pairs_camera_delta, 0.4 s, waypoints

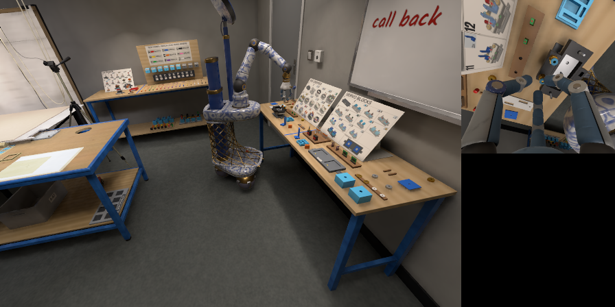R 472 -467 1688, 10 84 54, -99 12 0, 24, tips 0 -20 146, 17 10 146, -17 10 146. Base. Camera 1392, -9 -84 -53

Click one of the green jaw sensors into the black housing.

position x=+27 y=+4 z=-15 rotation rx=-4.5 ry=-36.9 rz=-23.8 grip=+1 thumb thumb_x=+0 thumb_y=-1 thumb_z=+0 index index_x=+0 index_y=+0 index_z=+0 middle middle_x=-1 middle_y=+0 middle_z=+0 | base forward=+0 left=+0 turn_left=+0.0
